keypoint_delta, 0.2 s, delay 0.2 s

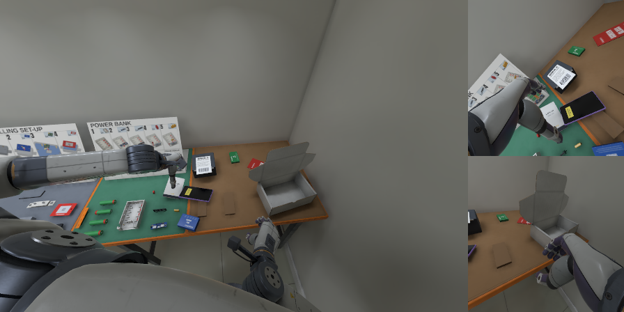R 73 591 200, -26 86 45, 68 -17 72, 40, tips 15 20 124, 21 74 125, 4 74 125, -12 75 122, -27 77 109. L -226 510 389, 0 100 0, -11 0 -99, 96, tips 15 12 123, 21 -106 124, 4 -106 125, -12 -107 122, -28 -104 102. Base. Camera 692, 0 72 69, 100 0 0

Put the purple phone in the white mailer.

R500500500503499503497501496t500500500i500500500m500500500r500500500l500500500 L500500499500500501500499501 B496509432
